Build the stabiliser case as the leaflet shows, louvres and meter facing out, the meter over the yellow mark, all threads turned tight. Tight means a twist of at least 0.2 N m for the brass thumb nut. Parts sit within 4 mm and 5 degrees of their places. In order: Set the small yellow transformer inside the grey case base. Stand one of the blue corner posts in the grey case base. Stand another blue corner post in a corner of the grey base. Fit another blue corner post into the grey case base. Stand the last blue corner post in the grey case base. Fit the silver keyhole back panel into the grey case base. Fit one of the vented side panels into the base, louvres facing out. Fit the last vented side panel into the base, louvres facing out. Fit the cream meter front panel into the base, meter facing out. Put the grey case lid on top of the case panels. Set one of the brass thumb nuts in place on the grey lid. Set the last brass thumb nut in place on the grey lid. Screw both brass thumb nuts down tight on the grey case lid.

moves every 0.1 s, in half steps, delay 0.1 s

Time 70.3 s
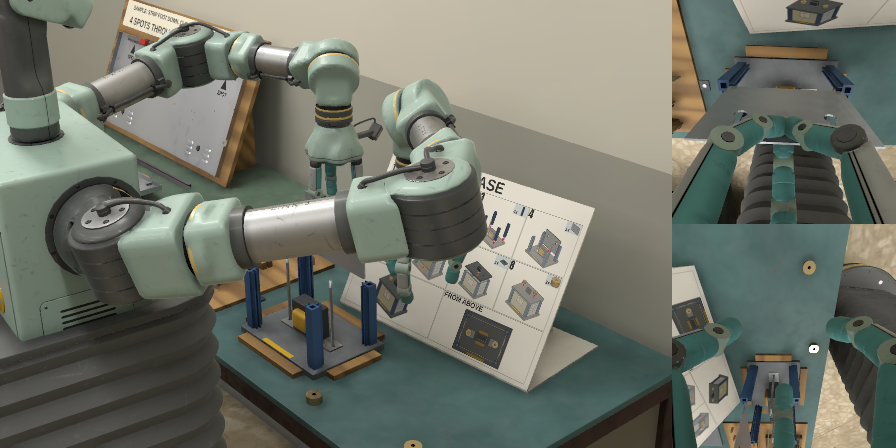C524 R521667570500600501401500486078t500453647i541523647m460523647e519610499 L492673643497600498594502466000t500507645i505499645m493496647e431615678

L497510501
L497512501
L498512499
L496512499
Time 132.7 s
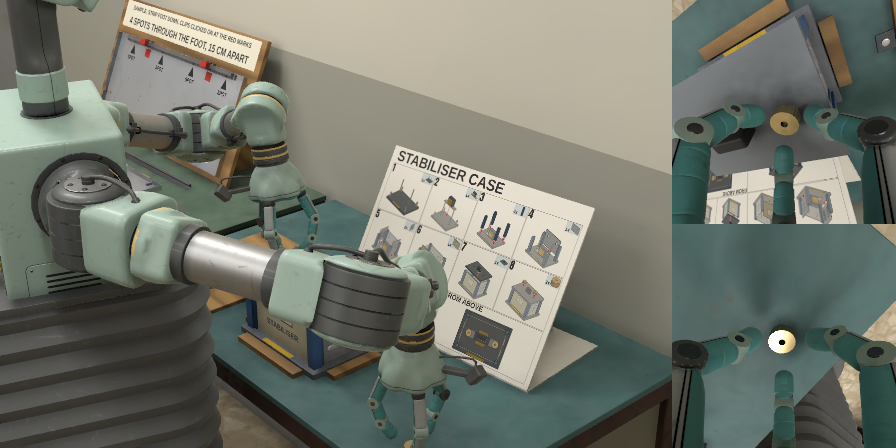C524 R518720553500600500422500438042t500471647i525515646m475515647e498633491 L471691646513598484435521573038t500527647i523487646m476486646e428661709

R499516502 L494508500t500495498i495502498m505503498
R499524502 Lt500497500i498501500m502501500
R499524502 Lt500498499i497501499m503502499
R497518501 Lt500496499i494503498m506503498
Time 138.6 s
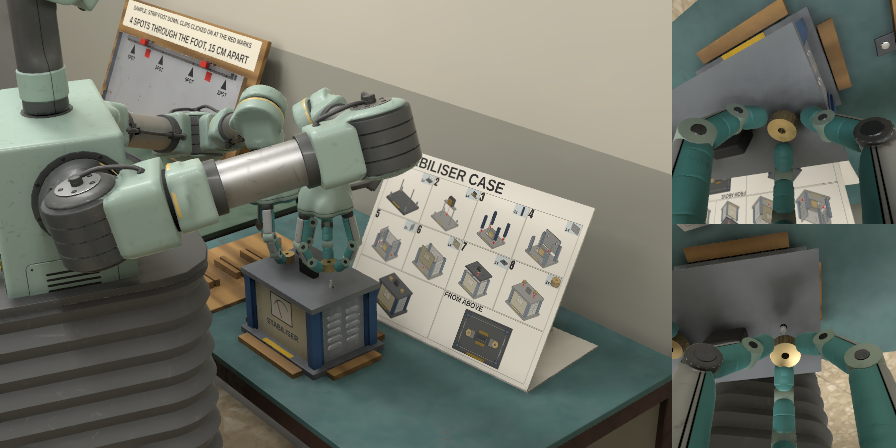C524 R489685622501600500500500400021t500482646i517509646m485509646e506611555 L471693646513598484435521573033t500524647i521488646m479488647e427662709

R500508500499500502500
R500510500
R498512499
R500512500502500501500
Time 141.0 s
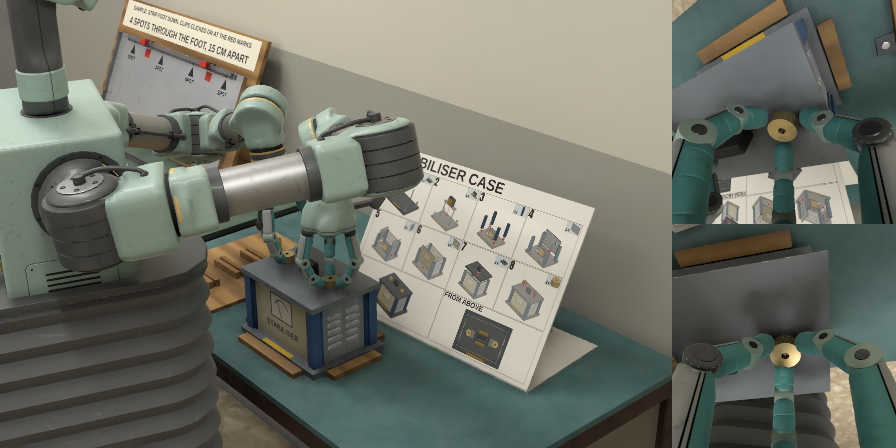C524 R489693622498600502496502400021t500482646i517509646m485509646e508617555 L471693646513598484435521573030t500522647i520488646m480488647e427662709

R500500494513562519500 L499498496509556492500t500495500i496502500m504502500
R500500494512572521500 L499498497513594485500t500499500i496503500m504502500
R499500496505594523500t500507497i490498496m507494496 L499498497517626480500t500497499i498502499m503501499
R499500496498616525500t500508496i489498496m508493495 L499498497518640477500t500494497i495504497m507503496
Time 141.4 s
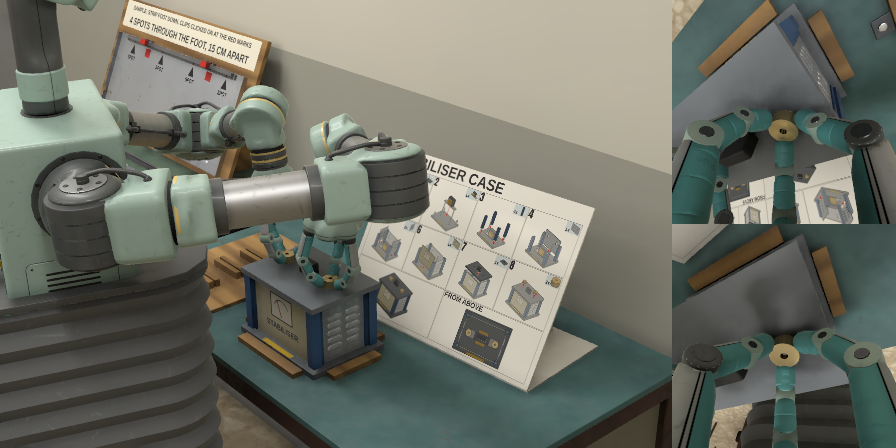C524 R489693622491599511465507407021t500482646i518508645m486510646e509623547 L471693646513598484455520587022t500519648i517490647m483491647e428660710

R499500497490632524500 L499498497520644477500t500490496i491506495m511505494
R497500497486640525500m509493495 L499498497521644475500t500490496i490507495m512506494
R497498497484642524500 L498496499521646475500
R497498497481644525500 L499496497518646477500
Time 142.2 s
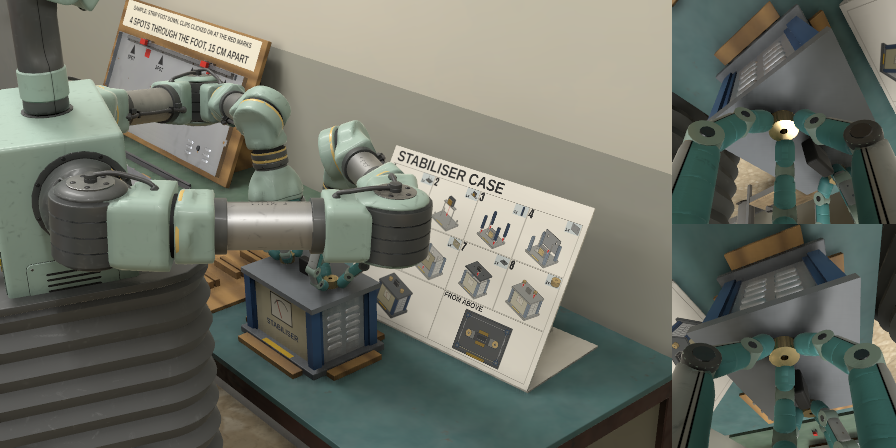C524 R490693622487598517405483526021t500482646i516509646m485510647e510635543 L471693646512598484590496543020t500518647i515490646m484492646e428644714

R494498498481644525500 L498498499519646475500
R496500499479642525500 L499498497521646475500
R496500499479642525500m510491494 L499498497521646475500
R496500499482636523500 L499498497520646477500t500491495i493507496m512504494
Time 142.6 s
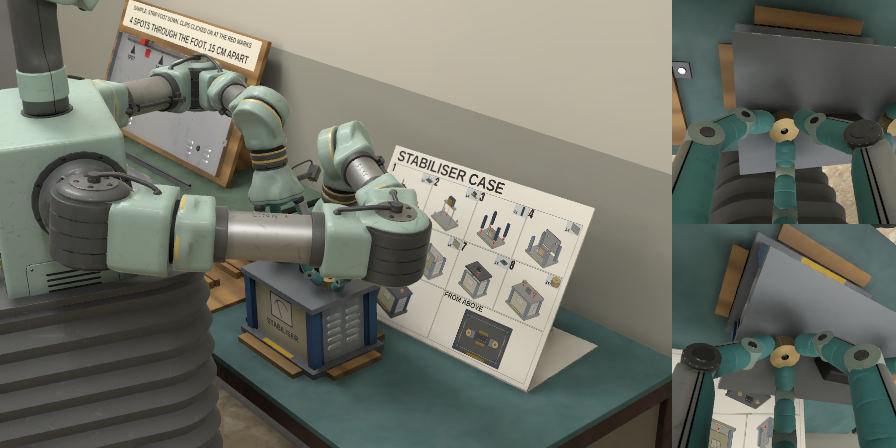C524 R490693622487598517455479587021t500482645i516510646m485510647e509641543 L471693646513598484591482464020t500518647i515490646m484492646e428637716

R496498499488600517500 L499498497518646477500
R496498499492558510500 L500498500518646477500
L500498500519646475500i492507495m510504496
L500498500519646475500
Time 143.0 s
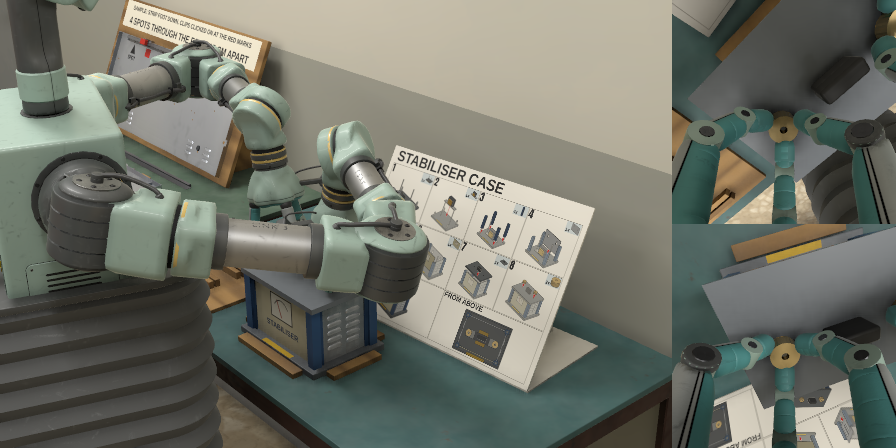C524 R490693622487598517515485598021t500482645i516510646m485510646e508647543 L471693646512598484534480408020t500518646i516490646m485492645e429631716

L501498498521646475500
L501500498521646475500
Rm509491495 L501500498521646475500
L499500497518646477500
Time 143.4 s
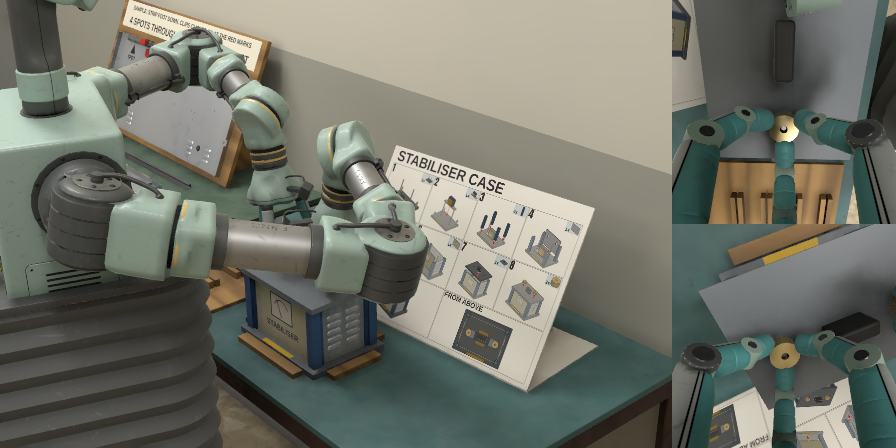C524 R490693622487598516519486597021t500482646i516510646m485509646e508647544 L471693646513598484455491411020t500518646i516491646m485492645e429625716

L499500497518646477500
L499500497520646477500
L499500497521646475500
L499502497520638477500
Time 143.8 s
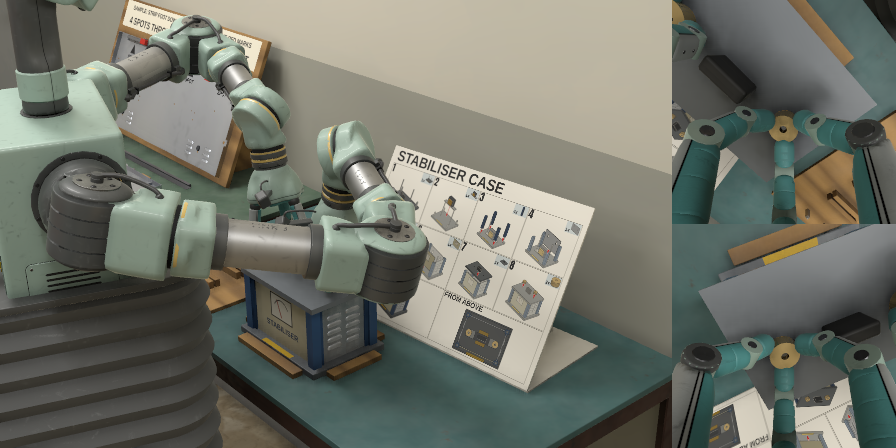C524 R490693622487598516519486597021t500482646i516510646m485509646e508647544 L471693646513598484405508471019t500517646i516492645m485492646e429619715

L501502498514602483500
hold
Lt500492497i493505497m511505494
hold
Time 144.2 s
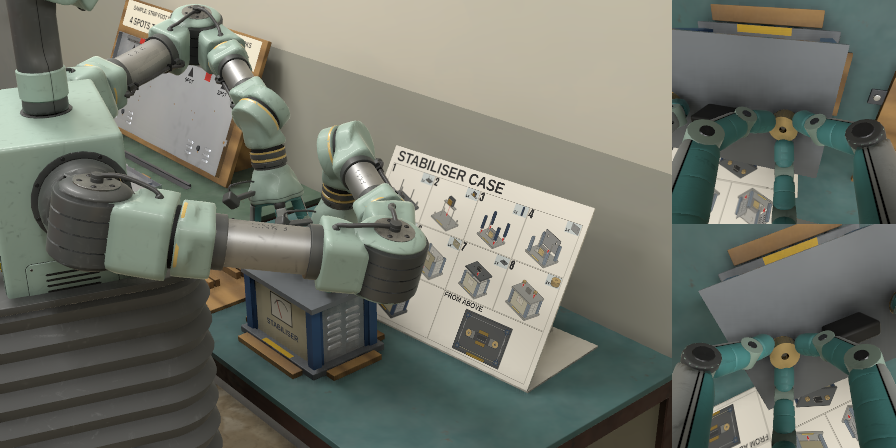C524 R490693622487598516519486597021t500482646i516510646m485509646e508647544 L471693646513598484407518533018t500517645i515492645m484491646e430614714

hold
hold
R496494499t500504499i495497498m504495498 L499498496t500496499i496502499m505503498
R496492499502492501500t500499500i499500500m501500500 L499494496500492500500t500499500i499500500m500500501
R496490499506452494500t500499500i501501500m499501500 L499494496494454506500t500501500i501499500m499499500
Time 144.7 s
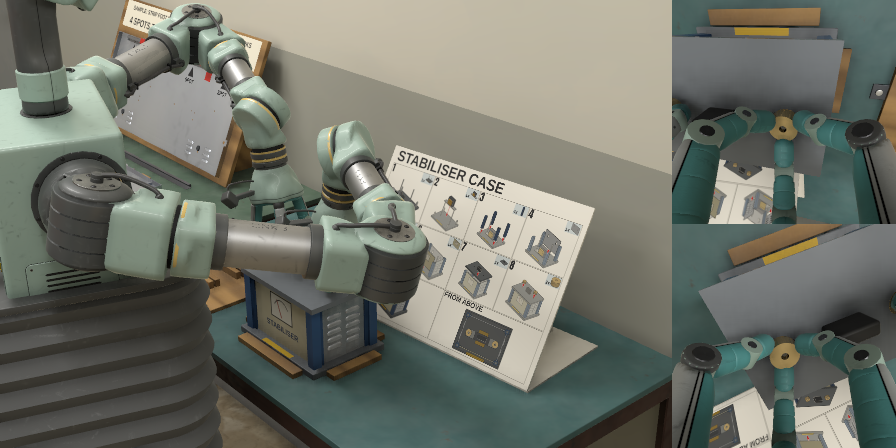C524 R490693622487598516519486597021t500482646i516510646m484509646e508647544 L471692646513598484408518536019t500517646i515492645m485491646e430614714

R496490499513408485500t500498500i503501500m498501500 L499494497489410515500t500503500i502499500m498499500
R496492499518370478500t500497500i504502500m498502500 L499496497483372520500t500503499i504498500m497498499
R499494497521354475500m499501499 L499496497482356523500i503499500
R499496497521350473500 L497498497480352523500i501499500
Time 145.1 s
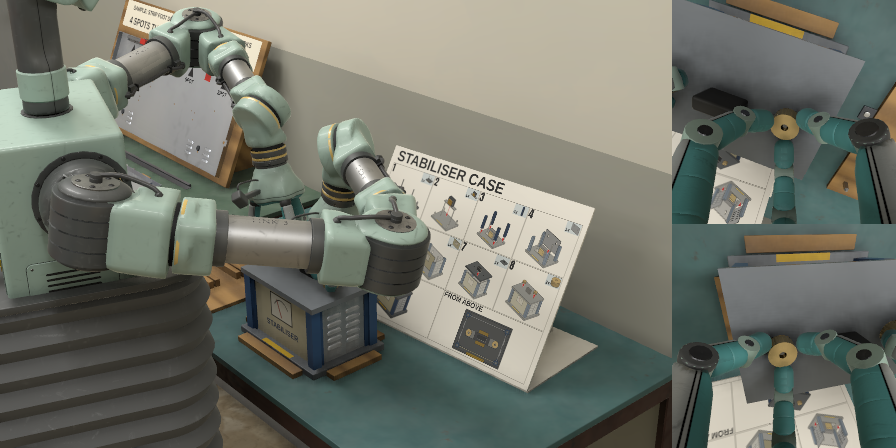C524 R489692622486598516480481596027t500479646i518511646m482511647e509643543 L471692646513598484401513499024t500521646i517491645m482490646e430617714

R499498497521348473500t500499500m498501500 L499498497479350525500t500502500i501499500m498499500e499534504
R499498497521348475500t500499500i501500500 L499498497479350525500t500502501i502498501
R499498497521348475500t500498500 L499496497479350525500t500502501
R499498497521348475500 L499498497480350523500m499499501
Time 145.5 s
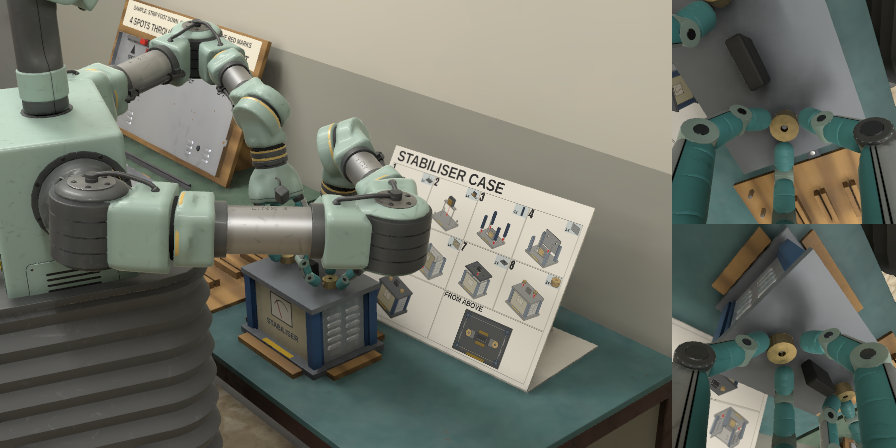C524 R489692622487598516414480547031t500477646i520512646m480512646e509636543 L471692646513598484433496426029t500523646i519489645m480489646e429622715

R499498497521348473500 L499498497480350523500i501499501
R498496499521348473500 L499498497482350523500t500501500
R498496499521348473500 L497498497479350525500
R498498499521348475500 L499498497479350525500
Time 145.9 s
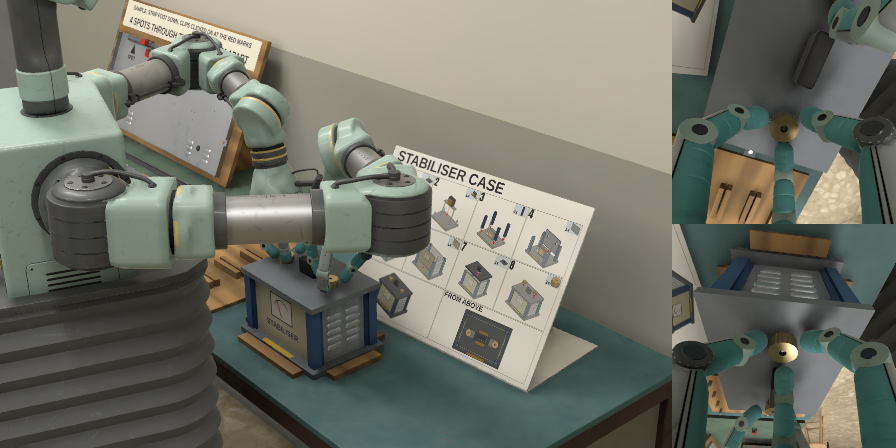C524 R489692622487598516407493465032t500475646i521512646m480512646e510630543 L471692646513598484510482402032t500524646i521488646m479488647e429628716

R499498497521348475500 L499498497479350525500
R499498497521348475500 L499496497480350523500
R499496497521348473500 L499496497482350523500
R497498497521346473500 L499496497482350523500
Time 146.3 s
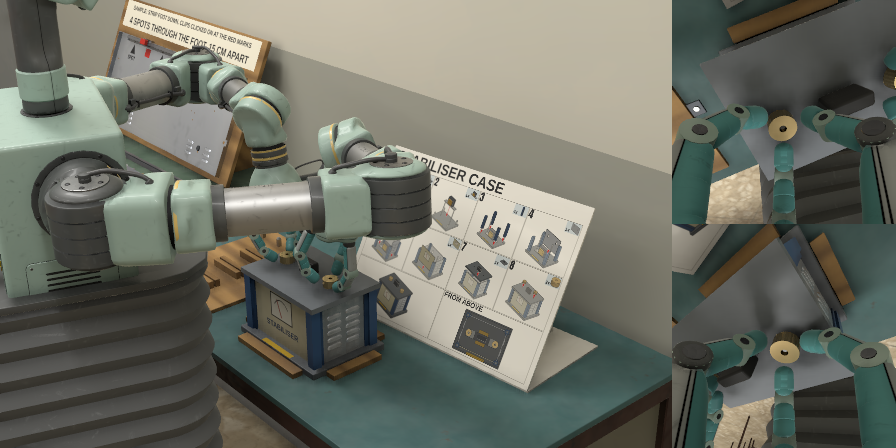C524 R489692622487598516464511407032t500475646i521512646m480512646e510625544 L471692646513598483581480444033t500525646i521488647m479488647e428635716

R499496497521346473500 L499498497479350525500
R497498497521348475500 L499498497479350525500
R499496497521348475500 L499498497479350525500
R499498497521348475500 L499498497479352525500
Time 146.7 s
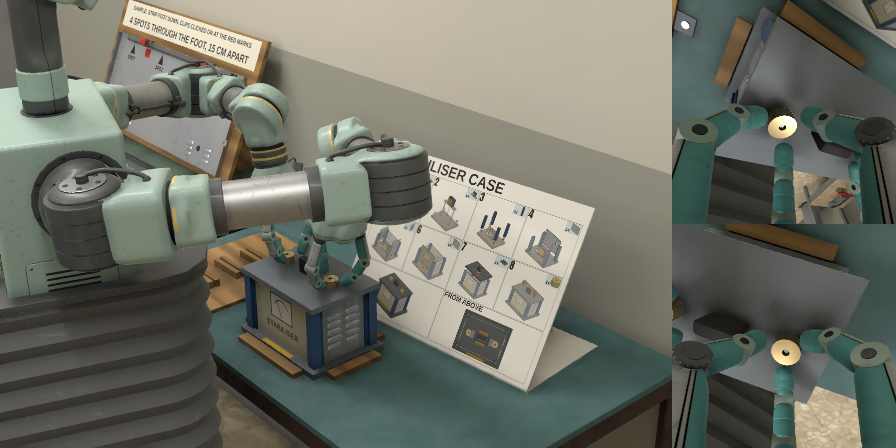C524 R489692622487598516547521414032t500475646i521512646m480512646e509620544 L471692646513598484597491524033t500525646i521488647m479488647e428642715

R499498497521348473500 L499498497480352523500
R499498497521348473500 L499498497480350523500
R499498497521348475500 L497498497481350525500
R499498497521348475500 L497498497479350525500
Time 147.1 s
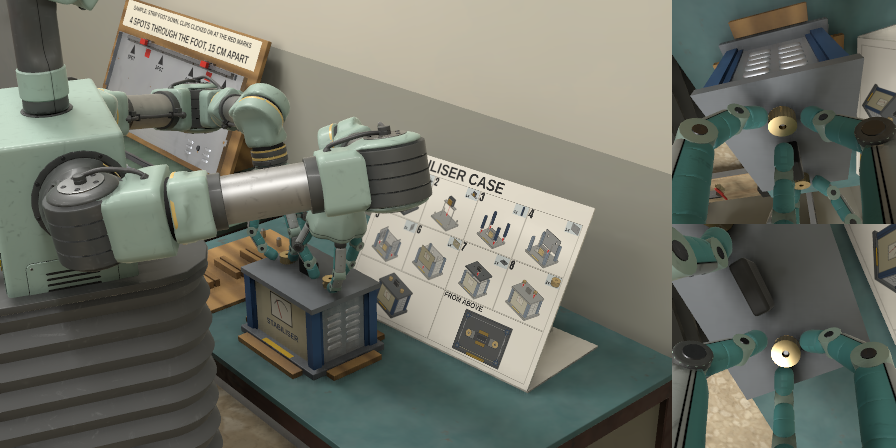C524 R489692622487598517597516480032t500475646i521512646m480512646e509617545 L471692646513598484548508587033t500525646i521488647m479488647e428650713

R499498497521348475500 L499498497479350525500
R499500497521346473500 L498502499479350525500
R498502499521354475500 L499504497482358523500
R498502499514394482500 L499504497486396517500
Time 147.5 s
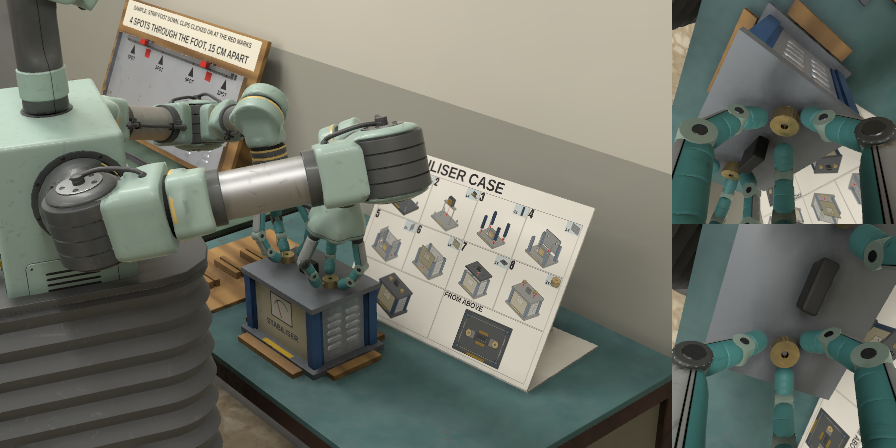C524 R489692622487598517580501560032t500475646i521512646m480512646e509614545 L471692646513598483467520592033t500525646i521488647m479488647e428658710

R498502499508440490500
hold
hold
hold
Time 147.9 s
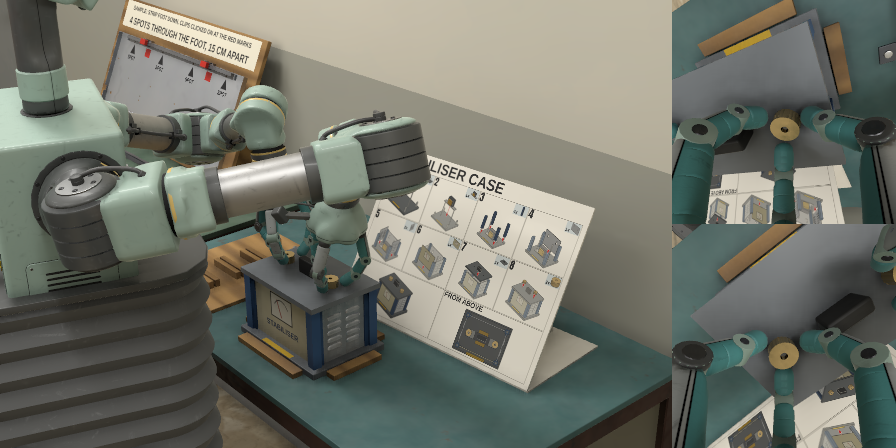C524 R489693622487598516544491589032t500475646i521512646m480512646e508613546 L471693646513598484428521567033t500525646i521488647m479488647e428663708

L498498499500500500500
R499498497t500504500i496498500m504498500 Lt500496500i496503500m505503500
R499500497501500498500
R501500498501502498500t500504500m504497500 L498498499502502501500t500496500i495503500m505503500
R499500497500508500500t500504500i496498500m504497500 L498498499503508499500t500496501i495503500m505503500
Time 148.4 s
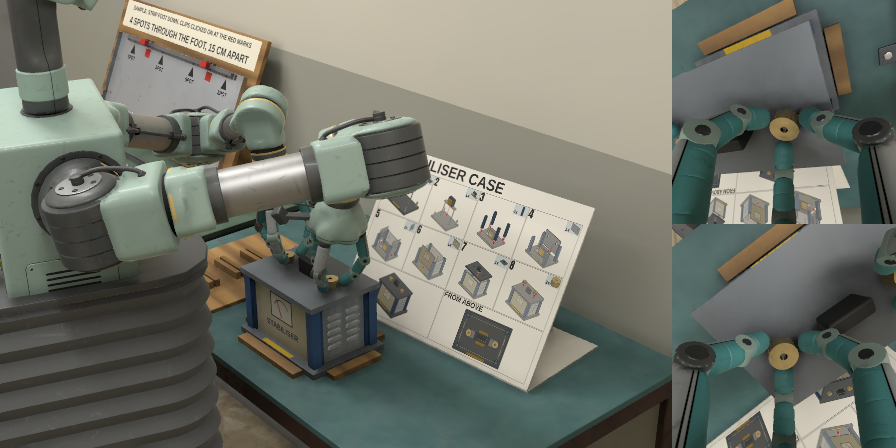C524 R489693622487598516543491590027t500478646i518511646m482511647e508613546 L471693646513598483428521566027t500522646i518490647m482489647e427663708

R499498497496536505500t500504500i496498500m499500500 L498498499506536496500t500496501i499500500m505503500
R499498497489578513500t500499500i500499500m501499500 L498498499511576487500t500499500i498501499m502501499
R499498497485616520500t500503499i496498498m505496498 L498500499516614482500t500497498i494504497m506503497
R499498497482640523500t500505497i492496495m510493495 L497500497518636478500t500494496i490507495m510504495
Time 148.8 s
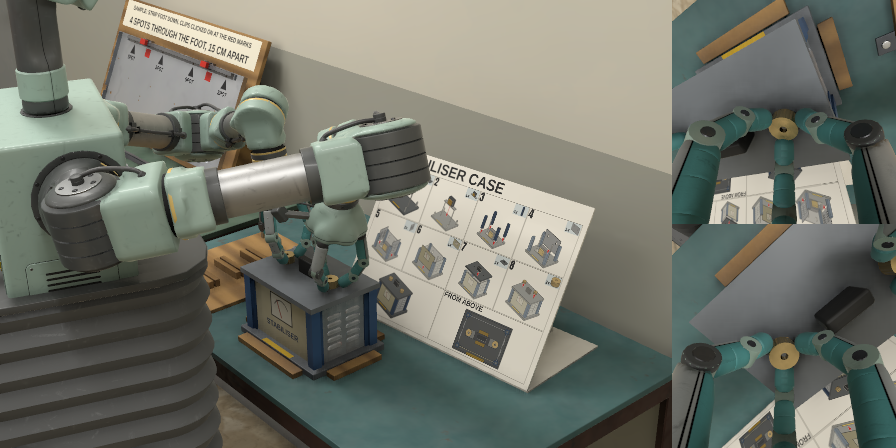C524 R490693622487598517557493582024t500480647i517509647m482511647e508614546 L471693646513598484440520577022t500519648i517489647m484491648e428661709

R499498497481648525500t500506497i492496496m509494496 L497498497520644477500
R496498499481650525500t500506497i492496496m508494496 L497498497520648477500t500494497i490508495m511504495
R496498499481652525500t500505498i493497497m506495497 L496498499521648475500t500495498i493507496m510503495
R496498499481652525500 L498498499521648475500
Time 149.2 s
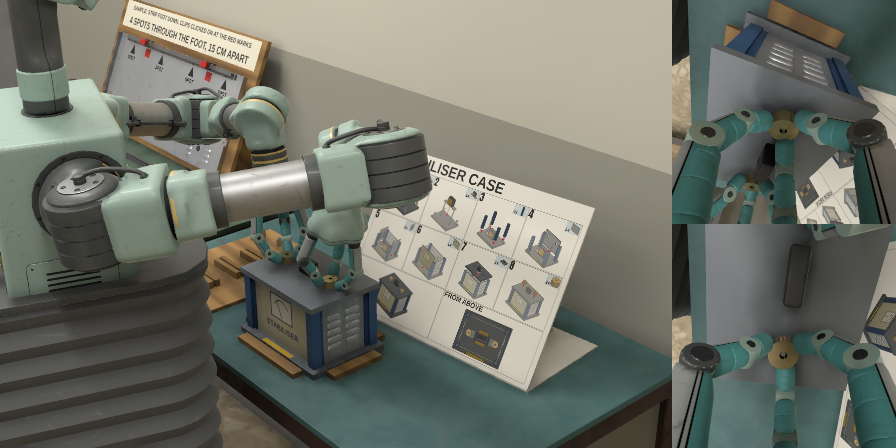C524 R490693622487598517598510517021t500481646i516508646m485510646e509617545 L471693646513598484513514598020t500519646i515490646m484492647e428653712

R496498499481652525500t500506498i492497497m507493496 L498498499518648477500
R496498499481652525500t500507497i491497496m508493495 L498498499520648477500t500494498i493507497m512503495
R498498499481650525500t500508497i490496496m509491495 L500498500520648477500t500493497i492507496m513504494
R498498499481650527500 L500498500521648475500i493506497m512503495
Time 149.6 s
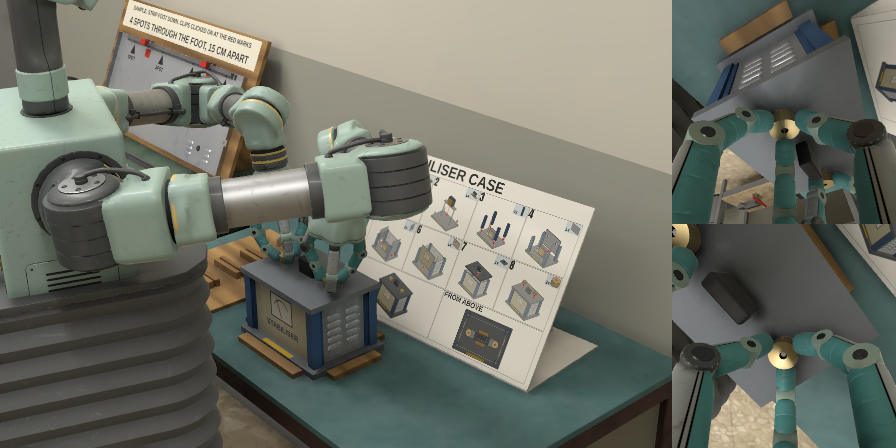C524 R490693622488598517576520438021t500481646i516508645m485511646e509620545 L471693646512598484582499558020t500519646i515491646m484492647e428645714

R498498499481652527500 L500498500519648475500i492507496m513503494
R496498499481652527500 L500500500519648475500t500492496i491508496m514504494
R496498499481652525500 L498500499519650475500
R496498499481652525500 L498500499519650475500
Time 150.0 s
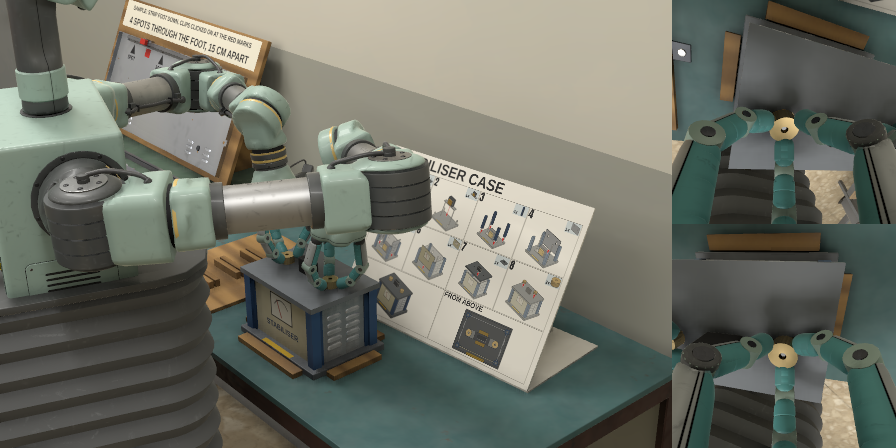C524 R490693622487598517502517401020t500481646i515508645m485510646e510624544 L471693646513598484597484479020t500518646i515491646m485491647e428638716

R497500501481652525500 L500500500521648475500
R497500501481652525500 L501502498520648477500
R497500501481650527500i491497497m510493494 L501502498520648477500
R498500499481650527500 L501502498520648477500i489507494
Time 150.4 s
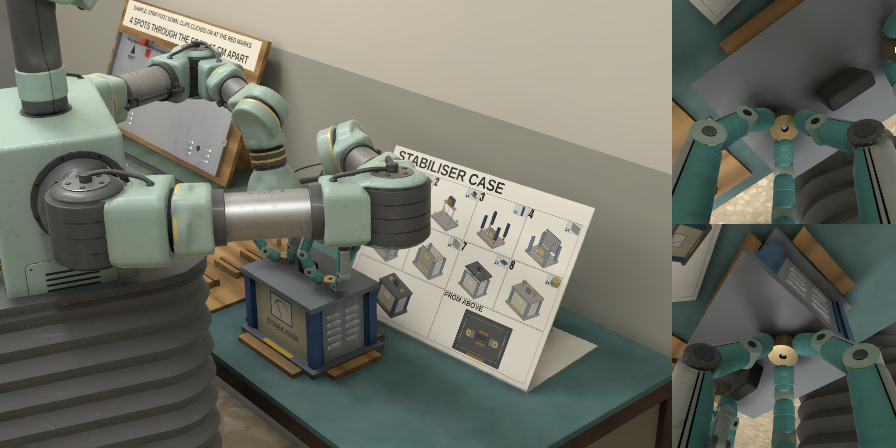C524 R490693622488598517427502432020t500482646i516508645m484509647e510629543 L471693646513598484548480414019t500517645i516492647m486492646e428631716

R498500499481652527500 L501502498519648475500
R498500499481652525500 L501502498519650475500
R498500499481652525500 L501502498519650475500
R498500499481652525500 L499502497521650475500i487506494m511505495
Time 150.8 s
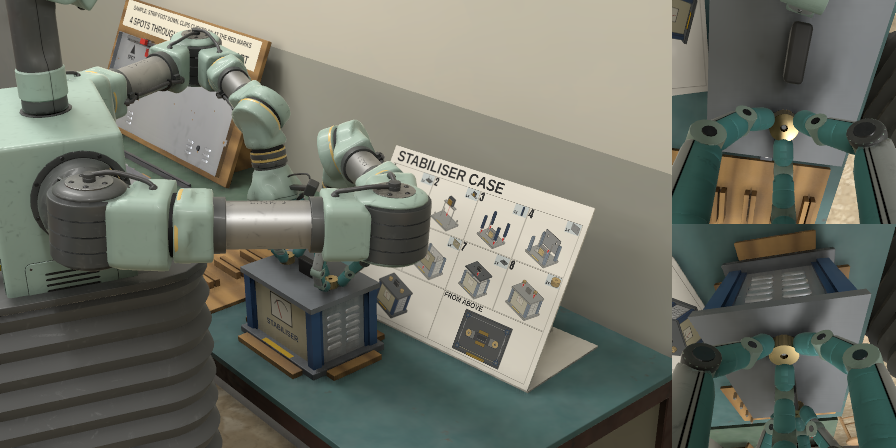C524 R490693622488598517401486509020t500482646i516508646m485510646e510635543 L471693646513598484468489406019t500518645i517492647m486491646e429625716

R496500499481652527500 L499504496521648475500
R496500499481652527500 L499504496521648475500
R496500499481650527500 L499504497520648477500t500494498i491504496
R496500499481650525500 L499504497520650477500t500497499i496502498m508503496
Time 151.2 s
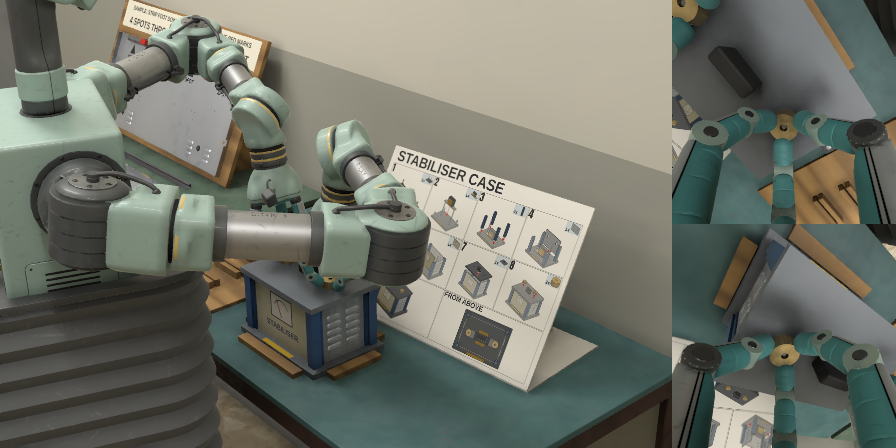C524 R490693622488598517444479580020t500482646i516509646m485510646e509641543 L471692646513598484409506460017t500517645i514493646m485491646e429619715

R498500499484626522500i489495495 L499506497519624481500t500496499i496502499m510504495
R498500499489582513500 L499506497513582487500t500495498i495502498m512505494
R498500499496540507500 Lt500494498i494503498m513506494
hold
